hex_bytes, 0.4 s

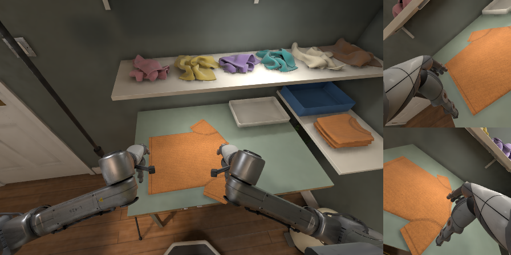R 126 612 318, 0 100 0, -6 0 100, 104, tips 9 -10 133, 25 112 135, 6 113 135, -11 113 131. L -192 611 319, 0 100 0, 6 0 -100, 104, tips 9 10 133, 25 -112 135, 6 -113 135, -11 -113 131. Base. Camera 1574, 0 76 65, 100 0 0

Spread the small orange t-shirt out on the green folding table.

8018098038008008000008008008008008008008008008008008008008017FA80280080080000080080080080080080080080080080080080084B5C88FE
